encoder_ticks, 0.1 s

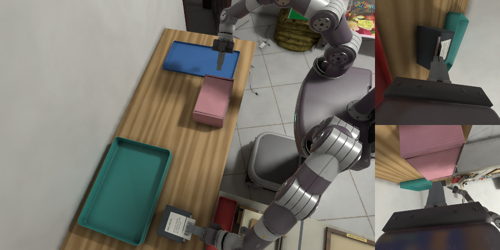R joints 11 44 15 79 -126 -68 46, 521 -106 188, -1 76 -65, -100 -2 0, 0. L joints 66 44 51 50 -90 -52 -49, 434 601 92, 87 1 -50, 50 1 87, 0. Torso joints 697. Base. Camera 356 572 1056, 22 -37 -90, -94 -32 -11
2170,2544,2214,2951,609,1273,2567,0,2804,2549,2626,2621,1029,1451,1494,0,697,0,0,2048

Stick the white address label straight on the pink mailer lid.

2169,2543,2214,2951,609,1273,2568,0,2804,2549,2626,2623,1025,1454,1496,0,697,0,0,2048
